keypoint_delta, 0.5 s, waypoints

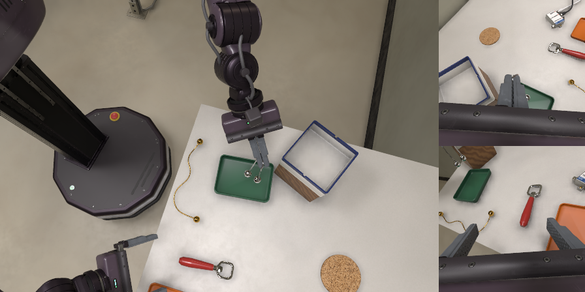R -145 786 -21, 73 62 29, 18 24 -95, 110. L 90 675 189, 30 70 -65, -96 20 -22, 1. Camera 894, 0 95 31, 100 0 0

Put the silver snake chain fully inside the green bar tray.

R500500500499500501499500500 L498546500508497501499501502
